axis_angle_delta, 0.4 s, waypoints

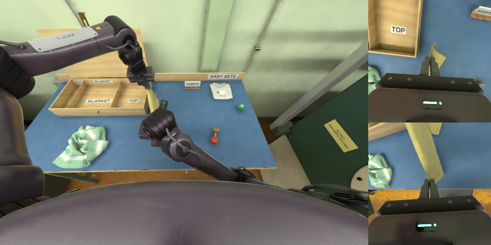R 344 113 209, 28 24 -93, 1 -97 -25, 3. L 631 193 222, 28 -1 -96, 6 -100 3, 4. Base. Head 0 57. Camera 125 2 665, 54 0 -84, 0 -100 0

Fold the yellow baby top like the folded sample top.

right position: 1.0 1.0 4.0; rotation: 0.78 -0.60 -0.16 5.2; gripper: 0.1
left position: 0.0 2.0 4.0; rotation: -0.12 -0.75 0.65 5.0; gripper: 0.2
base: 0.0 0.1 0.0
